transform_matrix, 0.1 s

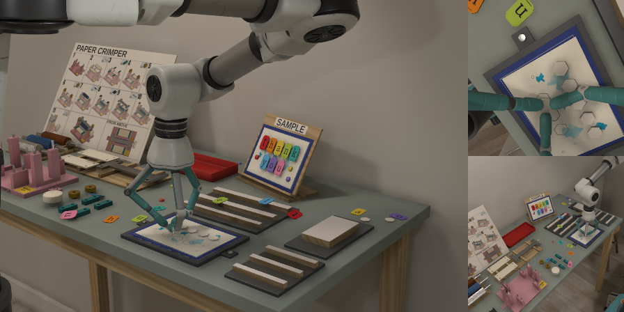R 406 18 2, -2 4 -100, 54 -84 -4, 11, tips 0 -10 166, 11 6 167, -11 6 167. Base. Camera -344 -830 510, 71 64 -29, 67 -74 0
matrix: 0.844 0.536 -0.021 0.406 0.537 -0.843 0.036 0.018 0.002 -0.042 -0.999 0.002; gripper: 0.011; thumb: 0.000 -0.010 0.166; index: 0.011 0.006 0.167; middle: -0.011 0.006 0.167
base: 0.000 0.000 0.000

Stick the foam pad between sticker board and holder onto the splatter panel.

matrix: 0.840 0.542 -0.023 0.402 0.542 -0.839 0.038 0.022 0.001 -0.045 -0.999 0.001; gripper: 0.000; thumb: 0.000 -0.005 0.163; index: 0.003 0.002 0.163; middle: -0.003 0.001 0.163
